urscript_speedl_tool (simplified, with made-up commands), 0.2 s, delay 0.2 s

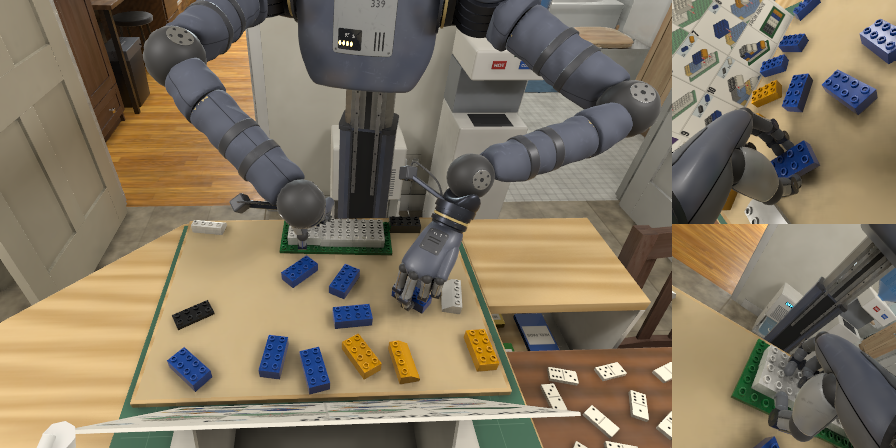R -53 582 651, 1 99 13, 7 -13 99, 12, tips 17 28 107, 17 65 108, 6 45 63, -10 43 56, -22 42 51. L 144 583 506, 0 100 0, 62 0 79, 30, tips 15 -23 125, 24 -68 126, 6 -69 126, -10 -40 66, -22 -39 59. Base. Camera 618, 1 65 76, 100 -2 0

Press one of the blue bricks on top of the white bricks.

right: speedl(in_tool([-0.023, -0.043, -0.020, -0.06, 0.04, -0.12]), a=5)
right: rq_move(202)
right: set_thumb([0.000, 0.000, 0.000])
right: set_index([0.000, 0.011, -0.004])
right: set_middle([0.000, 0.002, 0.029])
right: set_ring([0.006, -0.017, 0.017])
right: set_little([0.002, -0.006, 0.023])
left: speedl(in_tool([0.000, 0.000, 0.000, 0.00, 0.00, 0.00]), a=5)
left: rq_move(221)
left: set_thumb([0.009, -0.080, -0.023])
left: set_index([-0.004, 0.046, -0.013])
left: set_middle([0.001, 0.011, -0.012])
left: set_ring([0.000, 0.000, -0.008])
left: set_little([0.000, 0.000, 0.000])
set_base([0.000, 0.000, 0.00])
